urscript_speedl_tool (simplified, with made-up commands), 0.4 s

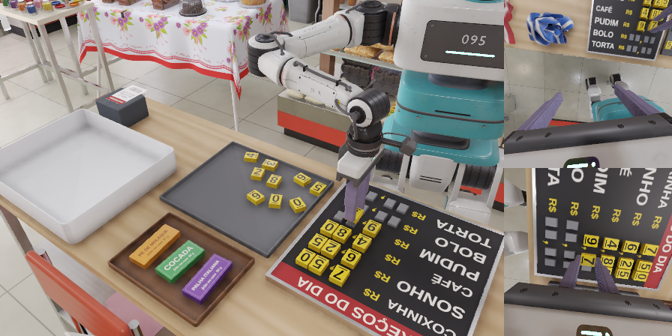R 199 667 697, 0 100 0, -59 0 -81, 35. L 576 415 748, 0 100 0, -93 0 36, 128. Base. Camera 1573, -3 61 79, 100 5 0

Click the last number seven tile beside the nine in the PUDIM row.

right: speedl(in_tool([-0.004, 0.001, 0.016, 0.00, 0.00, 0.01]), a=5)
right: rq_move(205)
left: speedl(in_tool([0.000, 0.000, 0.000, 0.00, 0.00, 0.00]), a=5)
left: rq_move(0)
set_base([0.000, 0.000, 0.000])
